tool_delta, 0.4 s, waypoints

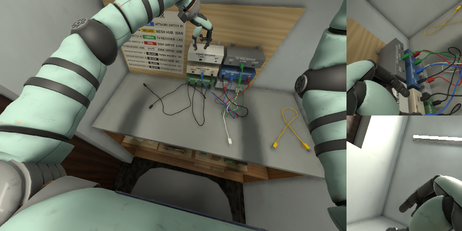R 134 -232 335, -57 -37 73, -25 -77 -58, 16, tips 13 20 104, 12 60 105, 6 36 63. L 108 245 495, 0 100 0, -98 0 -18, 16, tips 13 -19 104, 13 -59 105, 5 -36 62. Base. Head 12 51. Camera 580, -2 84 55, 100 2 0

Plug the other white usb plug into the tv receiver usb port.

R500500500500500500501t501500500i500500500m500500500 L500500500499499499500t500500500i500500500m500500500 B499471632
